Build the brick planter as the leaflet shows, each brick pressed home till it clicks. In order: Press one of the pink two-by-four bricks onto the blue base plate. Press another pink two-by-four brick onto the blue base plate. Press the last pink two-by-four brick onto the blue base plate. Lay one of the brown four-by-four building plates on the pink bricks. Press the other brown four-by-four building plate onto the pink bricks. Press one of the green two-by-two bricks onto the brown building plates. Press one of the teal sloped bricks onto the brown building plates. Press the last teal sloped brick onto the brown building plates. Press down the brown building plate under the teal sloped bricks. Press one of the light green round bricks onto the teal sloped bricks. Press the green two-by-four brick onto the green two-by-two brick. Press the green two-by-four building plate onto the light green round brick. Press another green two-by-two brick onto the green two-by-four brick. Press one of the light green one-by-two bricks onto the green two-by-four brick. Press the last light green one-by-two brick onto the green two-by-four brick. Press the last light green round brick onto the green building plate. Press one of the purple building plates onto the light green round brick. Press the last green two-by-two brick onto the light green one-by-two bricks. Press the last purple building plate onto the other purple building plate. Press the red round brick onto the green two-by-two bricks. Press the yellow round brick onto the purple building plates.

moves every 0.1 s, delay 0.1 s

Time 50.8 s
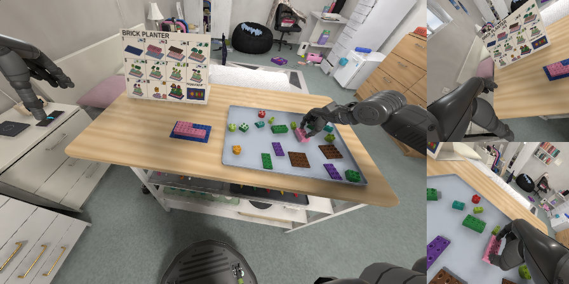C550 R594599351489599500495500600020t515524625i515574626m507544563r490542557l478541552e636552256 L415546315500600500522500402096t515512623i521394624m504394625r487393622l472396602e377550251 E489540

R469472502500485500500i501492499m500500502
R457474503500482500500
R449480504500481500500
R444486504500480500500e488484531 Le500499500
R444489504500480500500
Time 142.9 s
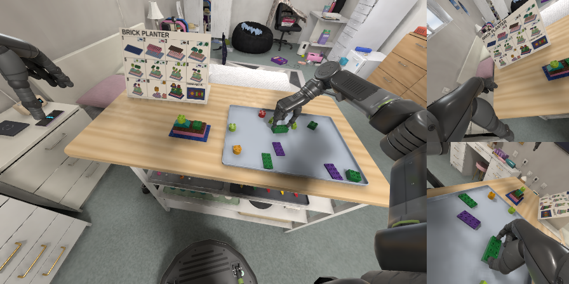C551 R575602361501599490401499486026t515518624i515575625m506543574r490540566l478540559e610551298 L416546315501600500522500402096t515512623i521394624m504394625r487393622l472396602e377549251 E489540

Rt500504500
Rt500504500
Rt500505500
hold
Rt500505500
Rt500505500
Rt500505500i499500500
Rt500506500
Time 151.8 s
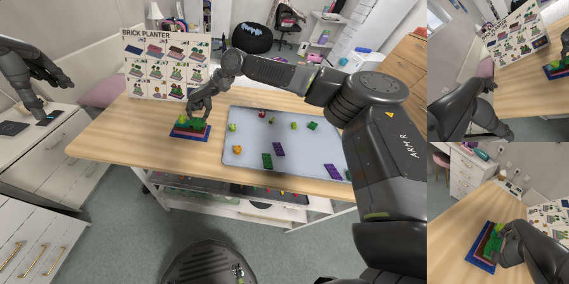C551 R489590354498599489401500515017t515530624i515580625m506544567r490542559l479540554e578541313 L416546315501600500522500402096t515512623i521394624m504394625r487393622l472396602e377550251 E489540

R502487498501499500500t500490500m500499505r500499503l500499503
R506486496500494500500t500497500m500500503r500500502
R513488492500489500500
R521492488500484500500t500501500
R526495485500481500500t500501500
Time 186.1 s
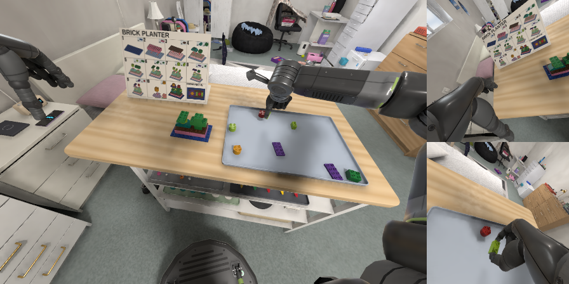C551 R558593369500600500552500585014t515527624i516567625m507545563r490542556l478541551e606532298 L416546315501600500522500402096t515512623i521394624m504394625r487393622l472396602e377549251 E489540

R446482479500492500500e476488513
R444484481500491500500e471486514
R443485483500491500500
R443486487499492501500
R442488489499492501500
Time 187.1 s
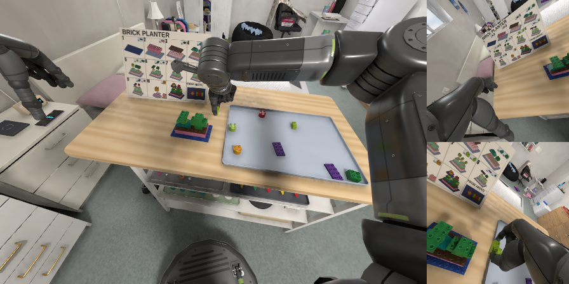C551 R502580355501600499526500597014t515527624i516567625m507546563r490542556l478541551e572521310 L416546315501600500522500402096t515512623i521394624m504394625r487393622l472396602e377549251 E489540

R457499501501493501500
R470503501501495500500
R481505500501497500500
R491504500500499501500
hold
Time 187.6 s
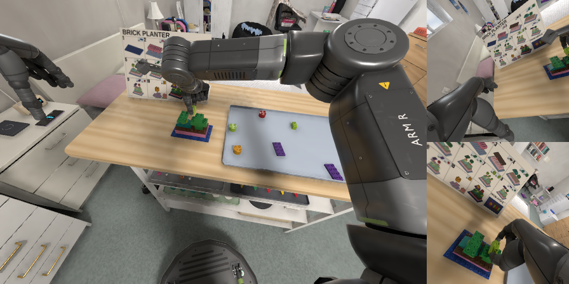C551 R483581355501600500516500599014t515527624i516567625m507546563r490542556l478541551e556523312 L416546315501600500522500402096t515512623i521394624m504394625r487393622l472396602e378549251 E489540

hold
hold
hold
R502499499
R503499500
R503499500t505535485r500501500
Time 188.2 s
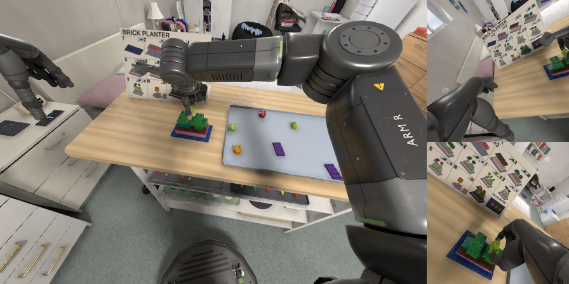C551 R481582355500600500516501599014t515527624i516567625m507546563r490542556l478541551e555524312 L416546315501600500522500402096t515512623i521394624m504394625r487393622l472396602e377549251 E489540

hold
hold
hold
R501500498
R501502498
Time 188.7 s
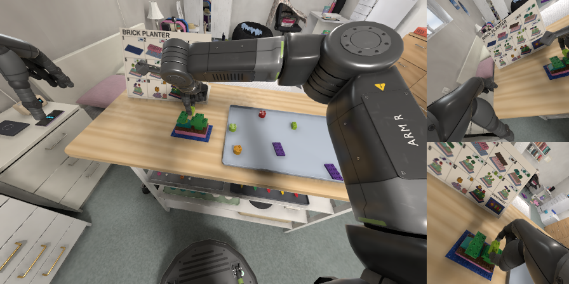C551 R482582355500600500516501599014t516527624i516567625m507546563r490543556l478541551e555524312 L416546315501600500522500402096t515512623i521394624m504394625r487393622l472396602e377549251 E489540

R501505498
R501509499
R501511499
R502510499
R503506499
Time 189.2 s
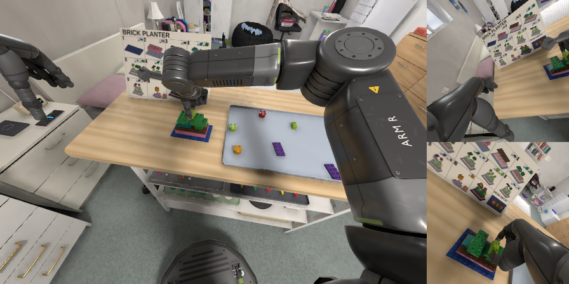C551 R482586355500600499516501599014t516527624i516567625m507546563r490543556l478541551e555525313 L416546315501600500522500402096t515512623i521394624m504394625r487393622l472396602e377549251 E489540

R504503499
R503502499
R502503499e499500500
R501504499e498500500
R501504499e498500500
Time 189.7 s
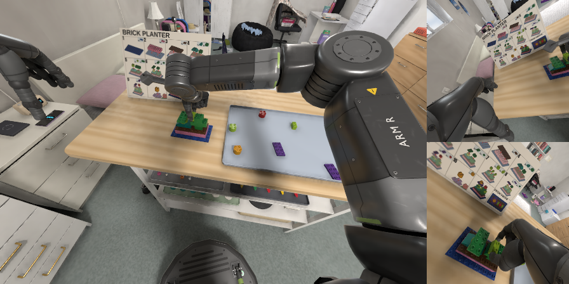C551 R483588355500600500516500599014t516527624i516567625m507546563r490543556l478541551e556527313 L416546315501600500522500402096t515512623i521394624m504394625r487393622l472396602e377549251 E489540

R501506499
R501507499
hold
hold
Rt505535485i505465484
hold
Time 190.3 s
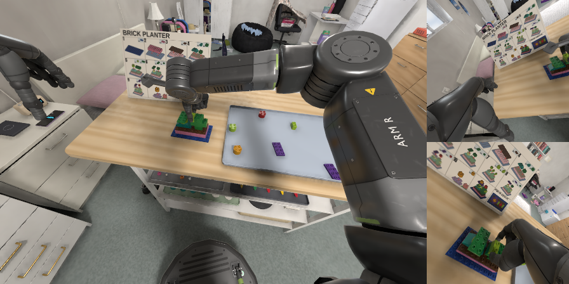C550 R482589356499600500516500599014t516527624i516567625m507546563r490543556l478541551e556527313 L416546315501600500522500402096t515512623i521394624m504394625r487393622l472396602e377550251 E489540

hold
R501501499t502519494i502481494
R502498499t501500500i501500500
Rt500499500i500501500
R502498498t500499500i501501500
R501498498t500499500i500502500
R501496499t500498500i500502500
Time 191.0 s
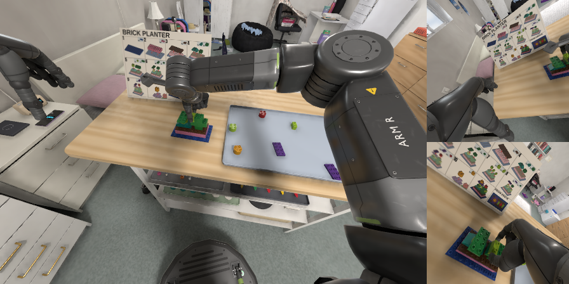C551 R483589355500600500516501599018t516525624i516569625m507546563r490543556l478541551e556526313 L416546315501600500522500402096t515512623i521394624m504394625r487393622l472396602e378549251 E489540

R501491499t500493500i500506500m500499504r500498503l500500502
R503486499t499495500i499505500m500499506l500499503
R516485498r500497505
R531487496i499500500m500500506r500499506l501498505
R547492495m500499505l500500503e545494494
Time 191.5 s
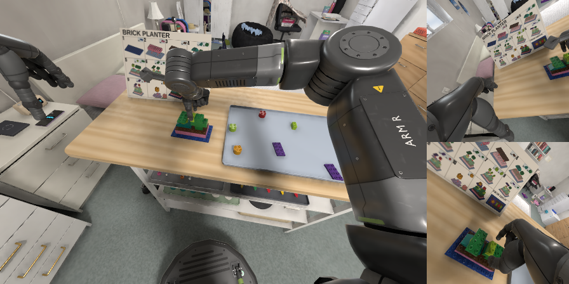C551 R484585355500600500516500599026t516519624i515575625m507544568r490541559l478541554e558525312 L416546315501600500522500402096t515512623i521394624m504394625r487393622l472396602e378549251 E489540

R556497494500499500500m500499505l500500503e551496490
R560500494r500500502l500500502e554500487
R561502494r500500502e555504484
R560503496l501499502e554507481
R560503498e552509478
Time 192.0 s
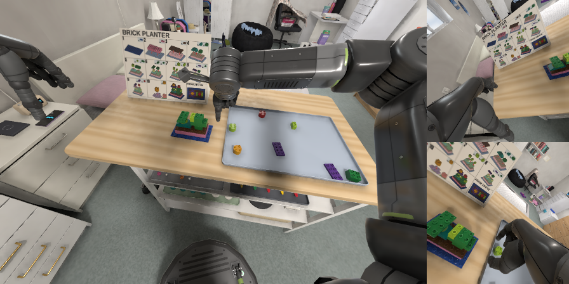C551 R510584353500600500515500599025t515519624i515574625m507543574r490540565l478540558e583523308 L416546315501600500522500402096t515512623i521394624m504394625r487393622l472396602e377549251 E489540

R561505499e551513475
R561505501e546513473
R559506504
R560506506
R559507507
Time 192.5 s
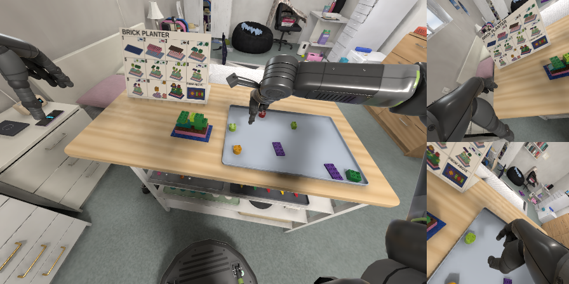C551 R540586354500600500515500599025t515519624i515574625m507543574r490540566l479539559e608529295 L416546315501600500522500402096t515512623i521394624m504394625r487393622l472396602e377549251 E489540

R558507509
R558508512e526514471
R557509513
R556510514
R556511514
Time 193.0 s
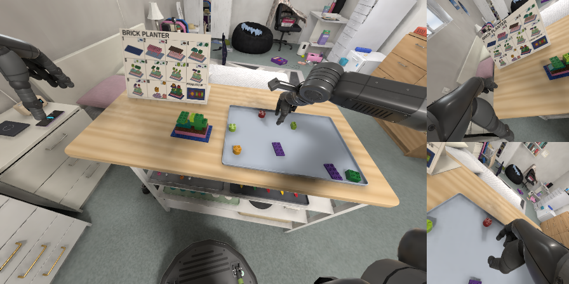C550 R568591360499600499515501599025t515519624i515574625m507543574r490540566l479539559e623538281 L416546315501600500522500402096t515512623i521394624m504394625r487393622l472396602e377550251 E489540

R549511513
R540510511501500500500
R528510508
R517509504
R507505501
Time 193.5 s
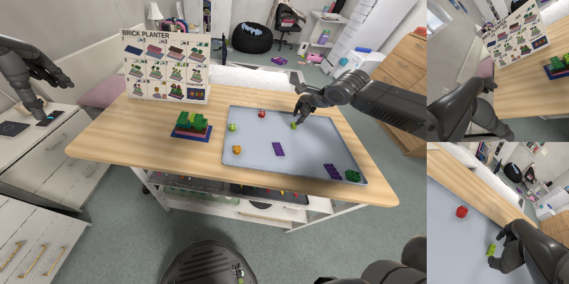C551 R591597367499600500515500599025t515519624i515574625m507543574r490540566l479539559e628544275 L415546315501600500522500402096t515512623i521394624m504394625r487393622l472396602e377550251 E489540

R502501500
hold
hold
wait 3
R498498499
hold
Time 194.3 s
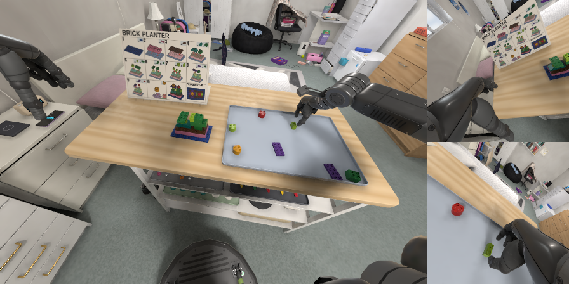C551 R593598368500600500515500599025t515519624i515574625m507543574r490540566l479539559e628544274 L416546315501600500522500402096t515512623i521394624m504394625r487393622l472396602e377550251 E489540

hold
hold
R499504498500499499500
R498510498
R498515498
R499515499
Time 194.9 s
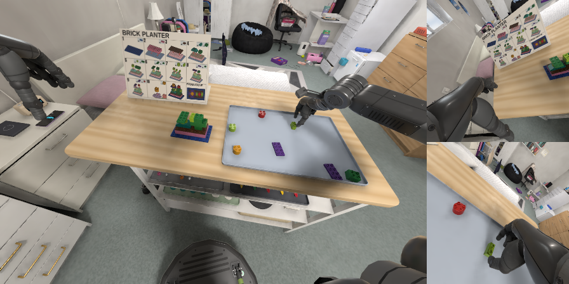C550 R592600368500600500514500599025t515519624i515574625m507543574r490540566l479539559e628545275 L416546315501600500522500402096t515512623i521394624m504394625r487393622l472396602e377550251 E489540

R500512499500499500500e499499503
R500507499
R499502499
hold
hold
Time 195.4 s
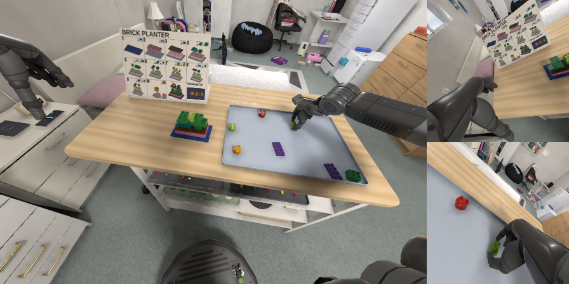C551 R592606367500600500513500599025t515519624i515574625m507543574r490540566l479539559e628545275 L416546315501600500522500402096t515512623i521394624m504394625r487393622l472396602e377549251 E489540

Rt500503500i500497500
Rt500505500i500495500
Ri500495500
Rt500504500i500495500
Rt500504500i500495500
Ri500495500
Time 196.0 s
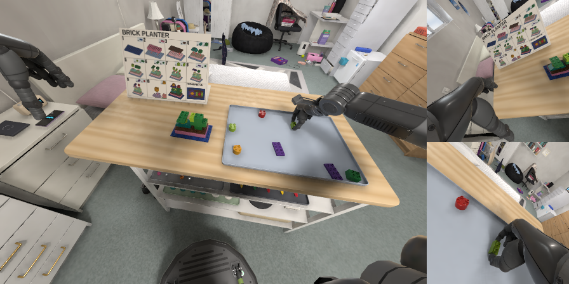C551 R592606367500600500513500599018t515523624i515569625m507543574r490540566l479539559e628545275 L416546315501600500522500402096t515512623i521394624m504394625r487393622l472396602e377549251 E489540

Rt500506499i501493499
Rt501520494i503480493m500500498r500500498l500500498
Rt503533488i506468486m500500497r500500497
Rt504536485i506465483m500500497l501500497
Rt504537484i507465483m500500497r500500497
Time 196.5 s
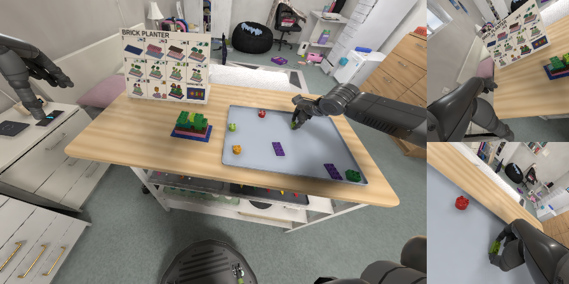C551 R592606367500600500513500599014t515526624i515566625m507543571r490540564l479539557e628545275 L416546315501600500522500402096t515512623i521394624m504394625r487393622l472396602e377549251 E489540

Rm500500497r500500497l501501497
Rt504536485m500500497
Rm500500497r500500497l500500498
Rm500500497r500500497l500500498
hold
R500496499m500500497r499501497l500501498
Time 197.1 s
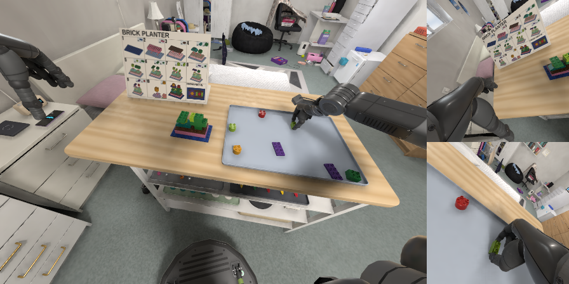C551 R592606367500600500513500599014t516526624i515566625m507544567r491540560l479540554e628545275 L416546315501600500522500402096t515512623i521394624m504394625r487393622l472396602e377549251 E489540

R500493499
R496488499
R490486498m500501499r500501499l500501499
R479483497
R467482495
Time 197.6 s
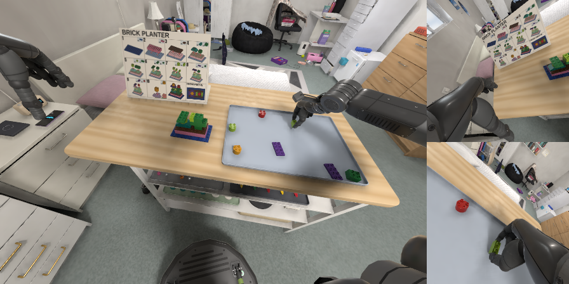C551 R591602367500600500513500599014t516526624i515566625m507544564r490541557l479541552e628544275 L416546315500600500522500402096t515512623i521394624m504394625r487393622l472396602e377549251 E489540

R457481494m500501499r500502499
R450481493500501500500e486486521
R447482493e481483524
R445483493e478483526
R446484492e475483526
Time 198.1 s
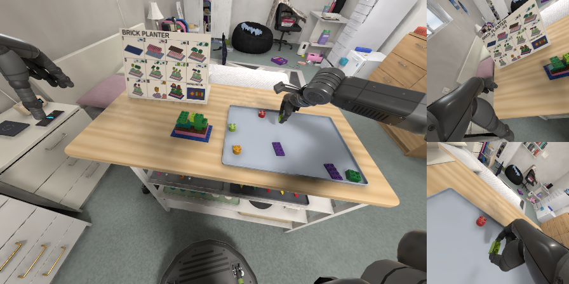C551 R570594364500600500514500599014t516526624i515566625m507545562r490543556l478541551e622539283 L416546315500600500522500402096t515512623i521394624m504394625r487393622l472396602e377549251 E489540

R446485492e473483526
R446485492e469484527
R444486492e466484527
R445487492e462483526
R445488492
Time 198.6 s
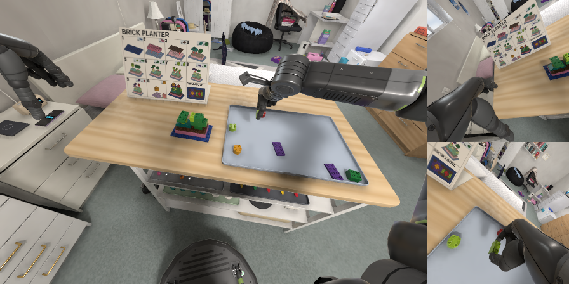C551 R543587360500600500514500599014t516526624i515566625m507545562r490543556l478541551e608530295 L416546315501600500522500402096t515512623i521394624m504394625r487393622l472396602e377549251 E489540

R446488493500501500500
R445489492
R444490492e454488519
R445491492e453489516
R449492493e455492513
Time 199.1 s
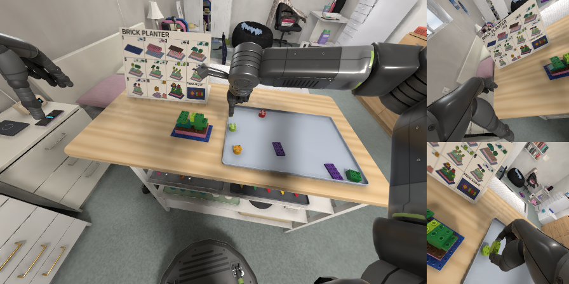C551 R516582356501600500515500599014t516526624i515566625m507545562r490543556l478541551e587524306 L416546315501600500522500402096t515512623i521394624m504394625r487393622l472396602e377549251 E489540

R455496493e459495510
R466499495
R477502496
R488504498
R496502499
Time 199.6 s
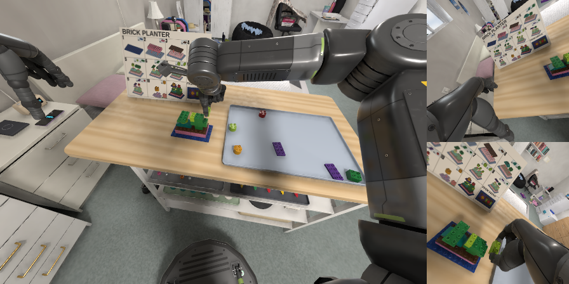C551 R496581353501600500515500599014t516526624i515566625m507545562r490543556l478541551e569521310 L416546314501600500522500402096t515512623i521394624m504394625r487393622l472396602e378549251 E489540

hold
R501499499
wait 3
R503499500
hold
hold
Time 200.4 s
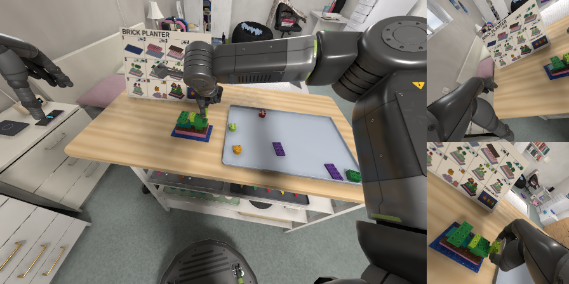C551 R494582353500600500515500599014t516526624i515566625m507545562r490543556l478541551e568522311 L416546314501600500522500402096t515512623i521394624m504394625r487393622l472396602e377549251 E489540

R502499499
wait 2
R500500499
R500502499
R500506499
R500509499
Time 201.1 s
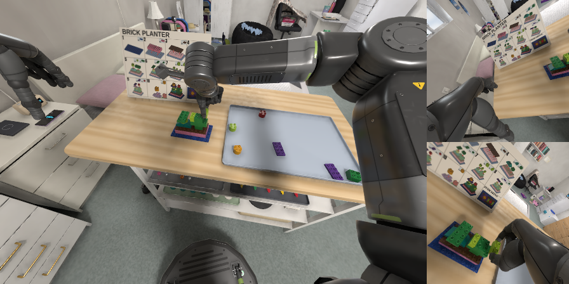C551 R495582353500600500515500599014t516526624i515566625m507545562r490543556l478541551e568522311 L416546314501600500522500402096t515512623i521394624m504394625r487393622l472396602e377549251 E489540

R501511499
R501510499
R500507500
R499503500
R499502500
